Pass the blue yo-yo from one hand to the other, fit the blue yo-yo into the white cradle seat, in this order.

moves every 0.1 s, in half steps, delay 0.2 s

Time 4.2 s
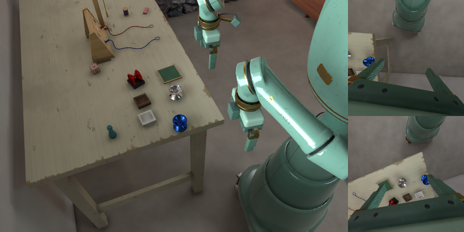C553 R521669443500600500518500402110e567602498 L540667362501600500518500402110e588628311

hold
R500504500 L500504500e496500495
R502514499e496510502 L500514500e487502484
R502526499e494520502 L500526500e479510476
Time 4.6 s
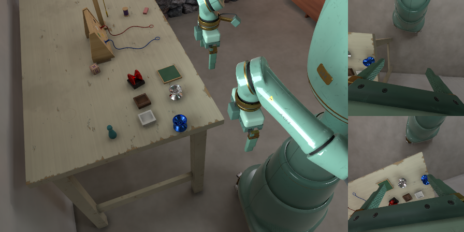C553 R521669443500600500518500402110e567602498 L540667362501600500518500402110e588628311

R500538500e494530502 L500538500e479520476
R500548500e496538500 L500548500e483524479
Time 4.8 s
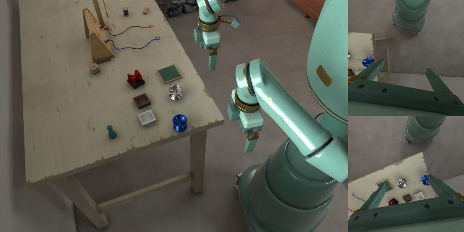C553 R522672443500600500518500402110e566603498 L540670363500600500518500402110e587628309

R500552500e497540499 L500550500e486526482
R500544500e497538499 L502544499e487526484
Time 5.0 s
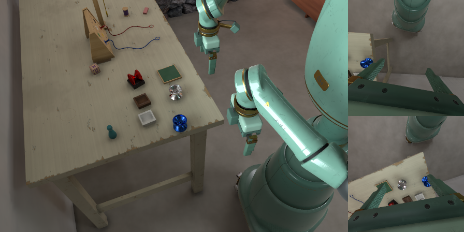C553 R522678443500600500518500402110e566608498 L540676363501600500518500402110e584631306

R502538499e496536502 L502540499e488528486
R502538499e497536503 L500538500e486528488
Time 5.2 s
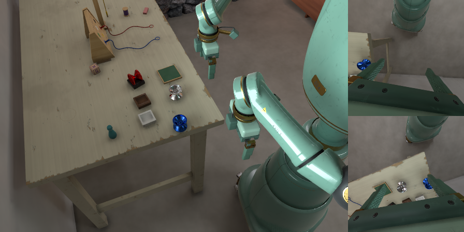C553 R521682443500600500518500402110e565610498 L540680363501600500518500402110e583633305

R500538500e496536502 L500538500e486528488
R501538502e496536502 L500536500e486528488
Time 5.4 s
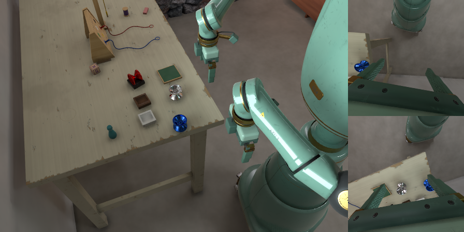C553 R522687443500600500518500402110e565614498 L540685362501600500518500402110e581636304

R501538502e496538502 L502538499e486528488
R500538500e496538502 L500540500e485526489
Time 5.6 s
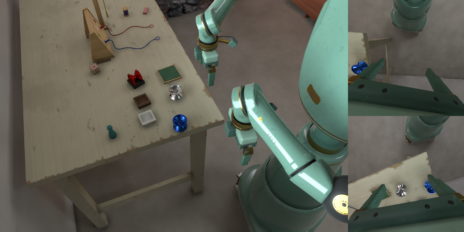C553 R521691443500600500518500402110e565619498 L540689362501600500518500402110e580639302

R500538500e496536502 L500538500e483524490
R502538499e494536502 L500536500e482522488
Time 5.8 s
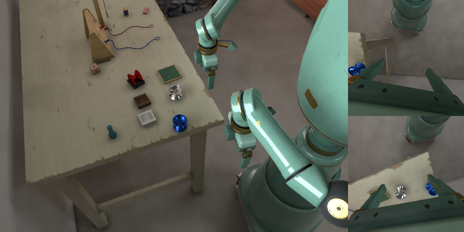C553 R522695443500600500518500402110e564623499 L540694362501600500518500402110e578642301

R502532499e495534504 L500532500e479520485
R500520500e493526505 L501520502e476510484
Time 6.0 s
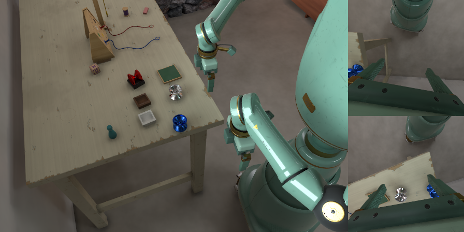C553 R522701443500600500518500402110e564629499 L540699362501600500518500402110e575646299

Le480494489
R500500500 L502500499
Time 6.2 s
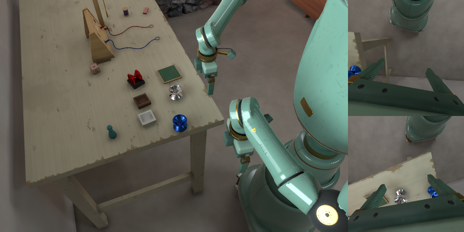C553 R522703443500600500518500402110e564631499 L540701362501600500518500402110e574647299

hold
L502502499
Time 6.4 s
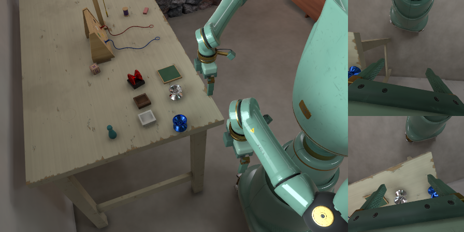C553 R521703443500600500518500402110e563632500 L540701363500600500518500402110e572647297

hold
hold
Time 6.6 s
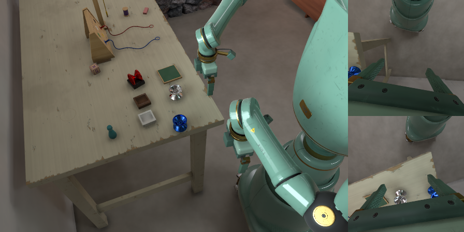C553 R522703443500600500518500402110e563632500 L540702362501600500518500402110e572647297

hold
Re499502503 L502498499e497502497
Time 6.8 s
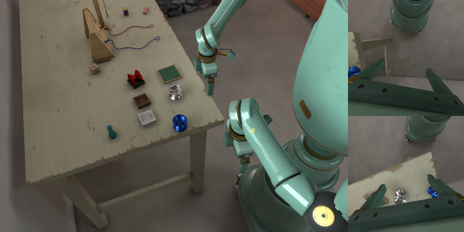C553 R521703443500600500518500402110e563632500 L540702362501600500518500402110e572647297

R500498500 Le494506496
R500498500e498508505 Le491508495
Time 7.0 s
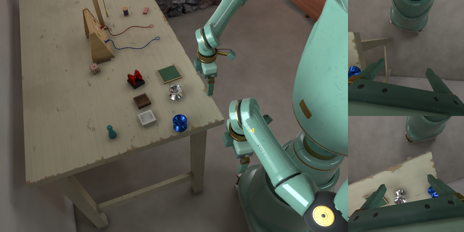C553 R521703443500600500518500402110e563632500 L540702362501600500518500402110e572647297

Re498510505 Le490508496
Re496512506 Le490510496
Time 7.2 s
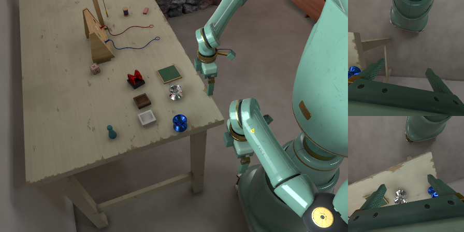C553 R521703443500600500518500402110e563632500 L540702362501600500518500402110e571647297

Re496512506 L501498502e487512495
Re494514507 Le485514495
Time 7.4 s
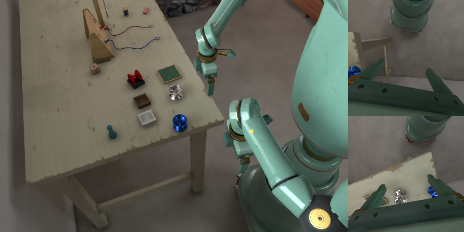C553 R521703443500600500518500402110e562634501 L540702362501600500518500402110e569649296

R500498500e494516507 Le482514494
Re494518507 Le482514493
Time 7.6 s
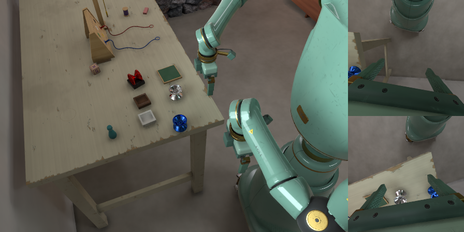C553 R521703443500600500518500402110e562635501 L540701362500600500518500402110e569649296

Re492520508 Le480514493
Re492520508 Le477514492
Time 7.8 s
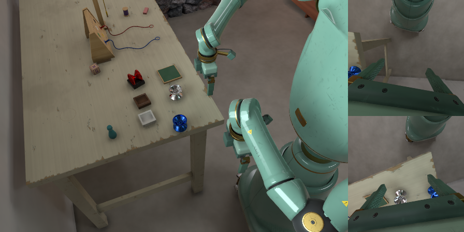C553 R521703443500600500518500402110e561638502 L540701362501600500518500402110e566652295

Re492522508 Le475514493
Re492522508 Le475512493
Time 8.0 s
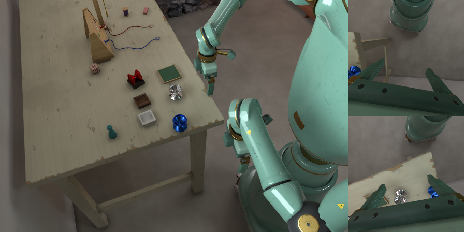C553 R521703443500600500518500402110e561639503 L540701362501600500518500402110e564653294

Re492520506 L502498499500500500500e475512493
R502498499e492520506 Le476510495
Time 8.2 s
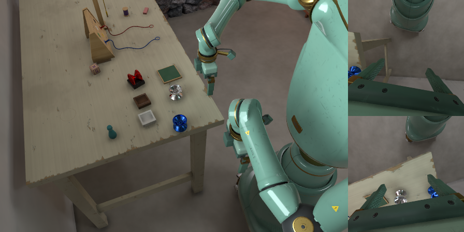C553 R521703443500600500518500402110e560641504 L540701362501600500518500402110e562654294

Re492520506 Le476508495
Re492520506 Le474508496
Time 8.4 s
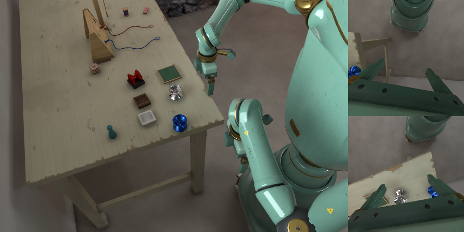C553 R521703443500600500518500402110e559643505 L540701362500600500518500402110e559656293

Re492522506 L501500502e474508496
Re491522504 Le475508497
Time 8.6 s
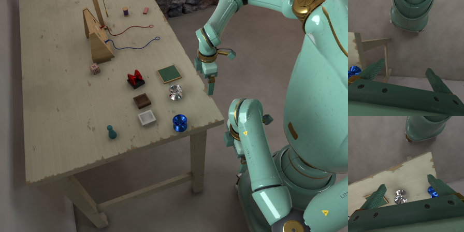C553 R521703443500600500518500402110e558646505 L540701362500600500518500402110e557657292

Re491522504 Le477508497
Re491522504 Le477506497
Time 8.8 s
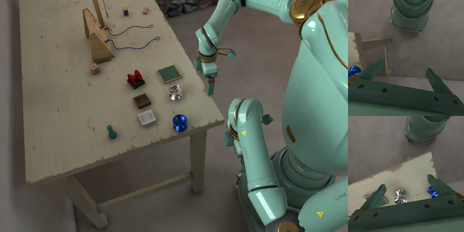C553 R521703443500600500518500402110e557648506 L540701362500600500518500402110e554657292

Re491520504 Le477506497
R502502499e491520504 Le477506497
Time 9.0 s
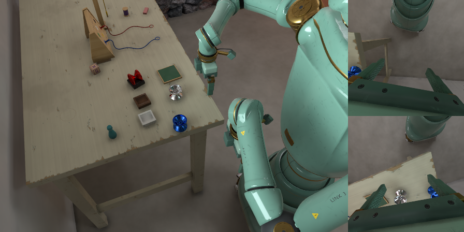C553 R521703443500600500518500402110e556652506 L540701362500600500518500402110e550659292

Re490522502 L500500500e478504499
Re490522502 Le478504499
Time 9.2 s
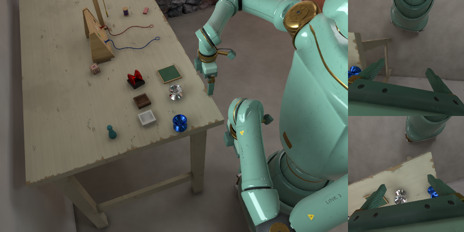C553 R521703443500600500518500402110e555653507 L540701362500600500518500402110e549659291

Re488522503 Le478506499
Re490520502 Le480506500
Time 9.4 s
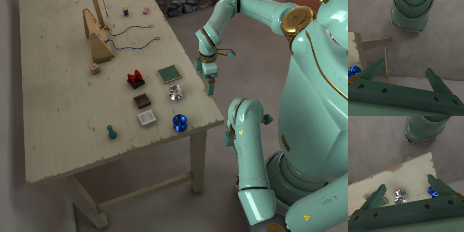C553 R522703443500600500518500402110e554655507 L540701362500600500518500402110e546659291

Re492516501 L502502499e485504500
Re494512500 Le489502500
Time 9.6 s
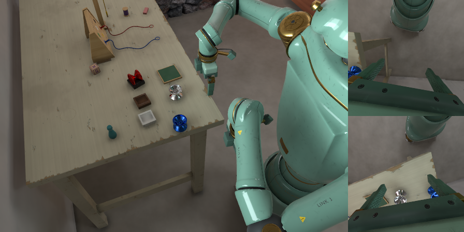C553 R522703443500600500518500402110e553657507 L540701362500600500518500402110e544660291

R500502500
Re496508500 Le494502500
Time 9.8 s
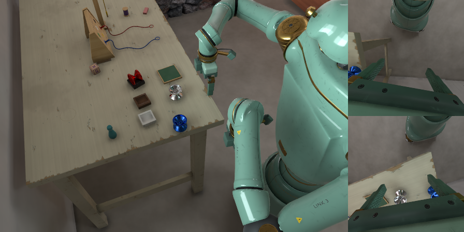C553 R521703443500600500518500402110e552659508 L540702362500600500518500402110e542660291

R502502499
hold
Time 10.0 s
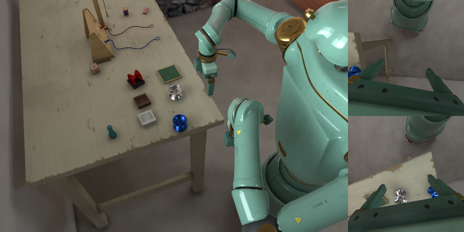C553 R521703443500600500518500402110e552660508 L540701362500600500518500402110e541660291

hold
hold
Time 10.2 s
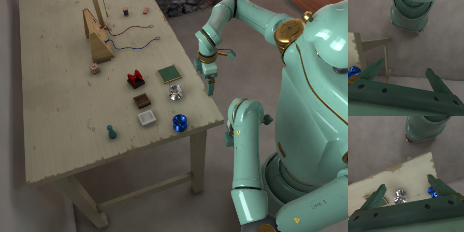C553 R521703443500600500518500402110e551661508 L540702362500600500518500402110e541661291

hold
R500500500
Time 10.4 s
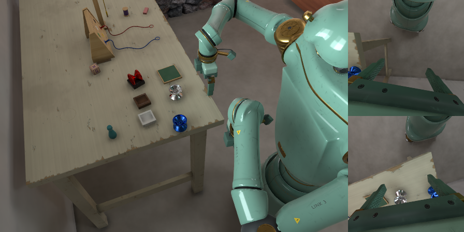C553 R522703443500600500518500402110e551661508 L540702362500600500518500402110e541661291

L501500502500500500497
L494502507502496499500
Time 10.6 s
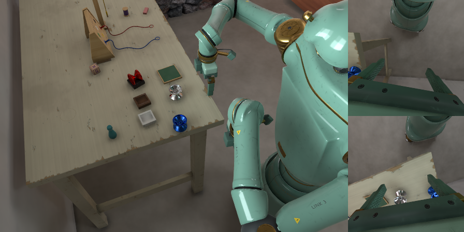C553 R521703443500600500518500402110e551661508 L540702362501600500518500402110e541661291

L486502512503490497496
L474504526504482494500
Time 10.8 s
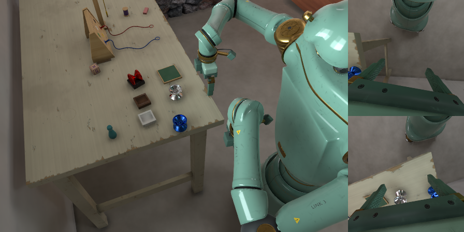C553 R521703443500600500518500402110e551661508 L540702363501600500518500402107e540661291

L463508537508476492496
L456510545510472492500
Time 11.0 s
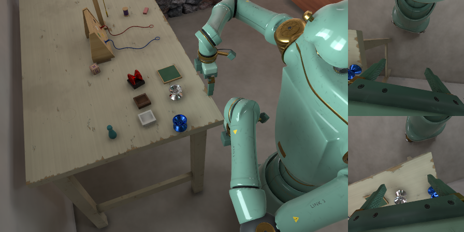C553 R521703443500600500518500402110e551661508 L538702364502600501523501403103e540661292

L453510548510468492497e489522537
L449508549510466492500e491522541
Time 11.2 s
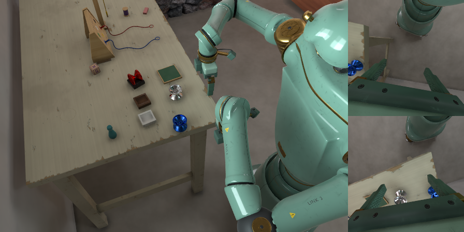C553 R521703443500600500518500402110e551661508 L533703369506600505533502406099e539662295

L449508549510468492496e493520540
L449508549510468492500
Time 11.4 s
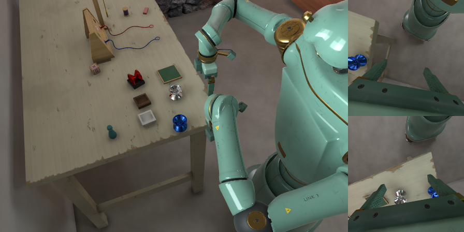C553 R521703443500600500518500402110e551661508 L528704375508599508545504411096e538664299

L449510549511466491497
L449510549511466491500
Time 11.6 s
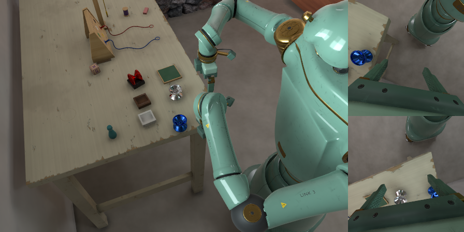C553 R521703443500600500518500402110e551661508 L522705380511599513556505417092e537666304

L449510549510468492497
L449508549510468492500
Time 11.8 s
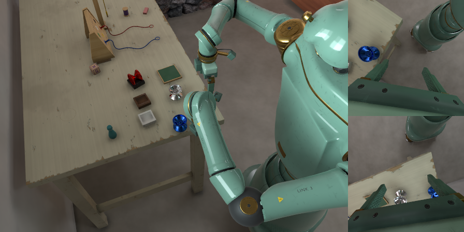C553 R521703443500600500518500402110e551661508 L516706386513597518566505425089e536667309

L449508549510466492496e500512552
L448508548510466492500
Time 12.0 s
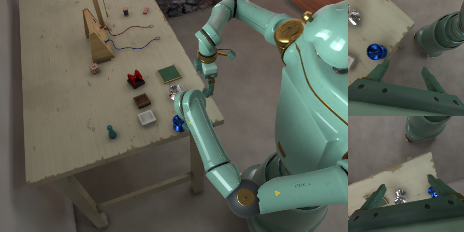C553 R521703443500600500518500402110e551661508 L511707391515596522575504434086e536668314

L449508549510468492497
L453508543508472494500
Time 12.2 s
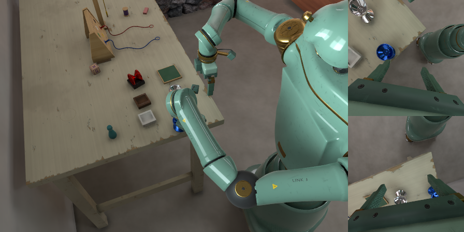C553 R521703443500600500518500402110e551661508 L505708397515595527583503444082e536669320

L459506537509474496496
L472502527507482497500
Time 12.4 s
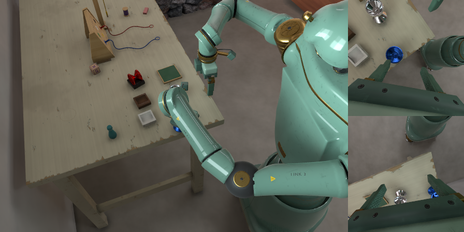C553 R521703443500600500518500402110e551661508 L500709402516594532589501454079e536669327

L484500518504488498500
L492500508
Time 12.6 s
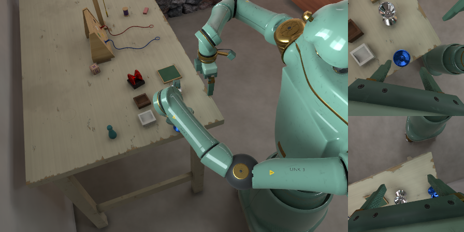C553 R521703443500600500518500402110e551661508 L496710405515592536593500462075e536668332

hold
hold
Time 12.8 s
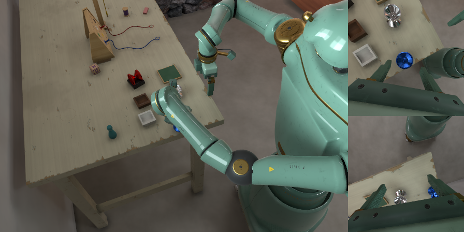C553 R521703443500600500518500402110e551661508 L494710407514592537594500465075e537667334

L500498500
hold
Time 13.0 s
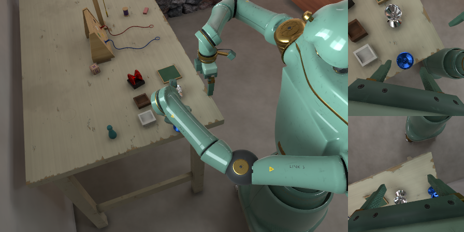C553 R521703443500600500518500402110e551661508 L494710407514592537594500465075e537667335

L501500502
L500510504
L501524508
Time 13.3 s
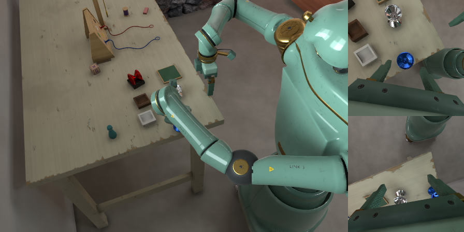C553 R521703443500600500518500402110e551661508 L494710407514592537594500465075e537667335

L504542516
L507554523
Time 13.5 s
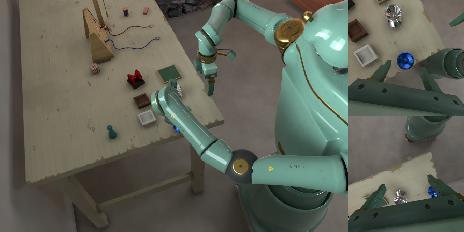C553 R521703443500600500518500402110e551661508 L494711407514592537594500465075e537668335

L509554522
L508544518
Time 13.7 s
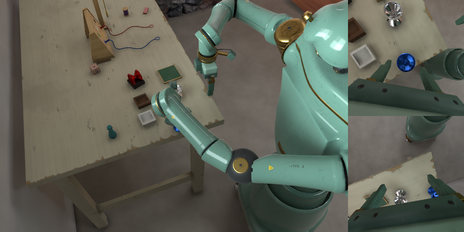C553 R521703443500600500518500402110e551661508 L494716409514592537594500465075e538670337

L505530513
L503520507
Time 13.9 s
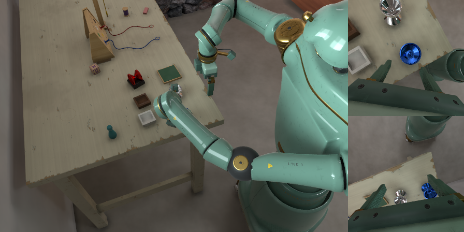C553 R521703443500600500518500402110e551661508 L495722412514592537594500465075e539672340

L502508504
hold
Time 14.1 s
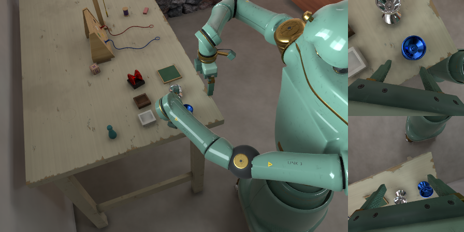C553 R521703443500600500518500402110e551661508 L496726413514592537594500465075e540674342

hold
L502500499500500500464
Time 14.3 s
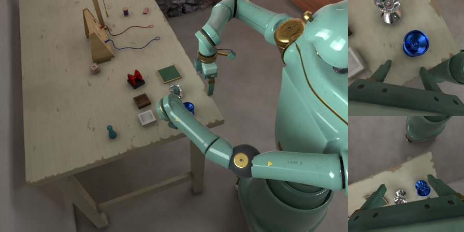C553 R521703443500600500518500402110e551661508 L496727414514592537594500465075e540674343

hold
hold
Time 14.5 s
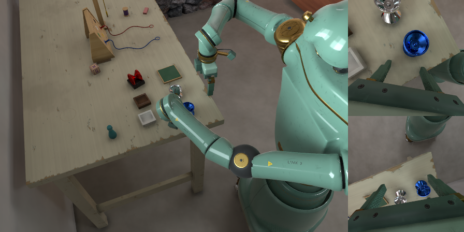C553 R521703443500600500518500402110e551661508 L496727414514592537594500465075e540674342

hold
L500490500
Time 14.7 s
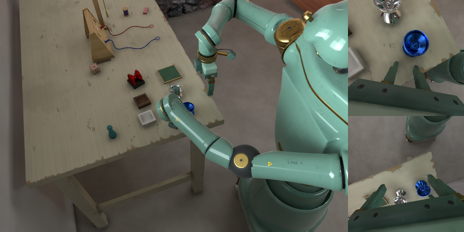C553 R521703443500600500518500402110e551661508 L496727414514592537594500465039e540674342

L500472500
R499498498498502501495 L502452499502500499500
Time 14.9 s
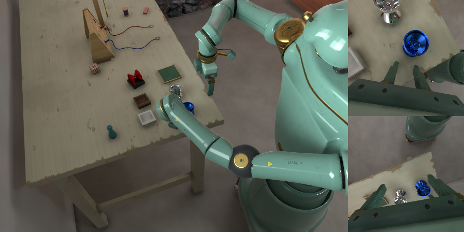C553 R521703443500600500518500402110e551661508 L496727414514592537594500465039e540674342

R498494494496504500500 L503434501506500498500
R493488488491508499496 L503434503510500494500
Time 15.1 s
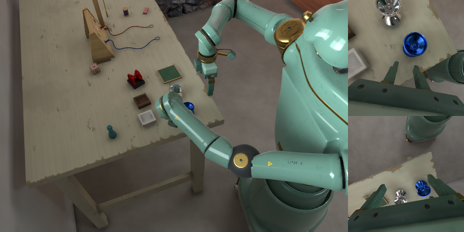C553 R521703443500600500518500402109e551661508 L496723414514592538594500465039e540673342

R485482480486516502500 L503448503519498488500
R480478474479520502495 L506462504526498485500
